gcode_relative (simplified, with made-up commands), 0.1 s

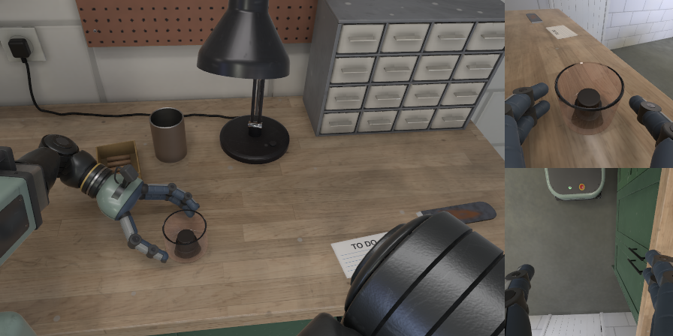R 474 95 1161, 0 0 -100, 0 100 0, 126, tips 0 -75 146, 12 74 147, -12 74 147. L 325 482 955, 81 -41 -42, -45 -89 -1, 95, tips 0 57 146, 12 -55 147, -12 -55 147. Camera 387 38 1547, 11 70 -70, 99 -12 4

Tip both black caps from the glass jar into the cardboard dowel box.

T2 G91 G1 X2.9 Y-1.3 Z-2.1 A0.0 B0.0 C0.0 S93.3
T2 M100 (thumb) 0.0 -3.4 0.0
T2 M100 (index) 0.0 1.3 0.0
T2 M100 (middle) 0.0 1.3 0.0
